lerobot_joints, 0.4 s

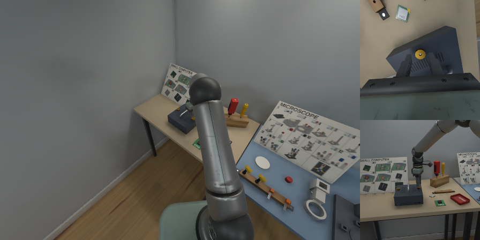R joints -10 47 -16 80 14 55 146, 652 -4 115, 0 0 -100, -40 92 0, 37. Torso joints 588. Head -5 46. Camera 13 144 740, 69 -6 -72, -8 -100 0
{"j1.pos": -9.7, "j2.pos": 46.5, "j3.pos": -16.2, "j4.pos": 80.2, "j5.pos": 14.5, "j6.pos": 55.3, "j7.pos": 146.4, "grip.pos": 34, "t1.pos": 587.7, "pan.pos": -4.6, "tilt.pos": 45.9}

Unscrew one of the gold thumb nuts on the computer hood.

{"j1.pos": -9.5, "j2.pos": 48.4, "j3.pos": -15.9, "j4.pos": 80.8, "j5.pos": 15.1, "j6.pos": 52.8, "j7.pos": 145.9, "grip.pos": 34, "t1.pos": 587.7, "pan.pos": -4.7, "tilt.pos": 45.9}
